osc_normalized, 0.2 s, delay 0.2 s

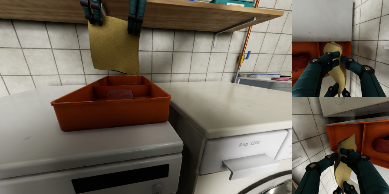R 566 -41 236, 56 16 -81, -83 7 -56, 3, tips 0 -14 146, 12 7 147, -12 6 147. L 560 70 255, 56 15 -81, 83 -5 56, 0, tips 0 9 143, 12 -8 146, -12 -8 145. Base. Head -10 18. Camera 190 -16 120, 94 -16 -31, -17 -99 0

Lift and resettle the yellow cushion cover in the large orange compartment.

[0.189, -0.001, -0.018, -0.066, -0.173, -0.019, 1.00, 0.000, 0.000, 0.000, 0.000, 0.000, 0.000, 0.000, 0.000, 0.000, 0.187, 0.012, -0.052, -0.064, -0.178, -0.024, 1.00, 0.000, 0.000, 0.000, 0.000, 0.000, 0.000, 0.000, 0.000, 0.000, 0.000, 0.000, 0.000, 0.000, 0.000]
